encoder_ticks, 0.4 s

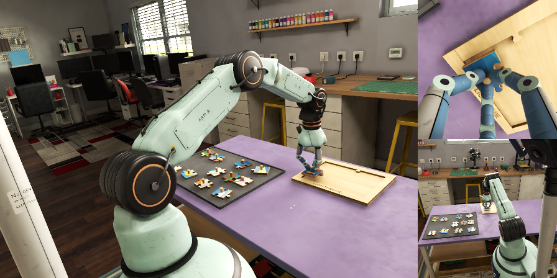R joints 94 61 61 9 59 56, -67 -659 874, 0 0 -100, -90 -43 0, 7, tips 0 -12 146, 10 6 146, -10 6 146. Torso joints 270. Base. Camera -530 262 1379, 69 -64 -34, -71 -69 -13
3112,2737,2740,2155,2723,2686,7,0,-12,146,10,6,146,-10,6,146,270,0,0,2048

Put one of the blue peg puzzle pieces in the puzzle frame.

3117,2748,2732,2173,2727,2683,0,0,-8,144,4,2,142,-4,2,143,270,0,0,2048
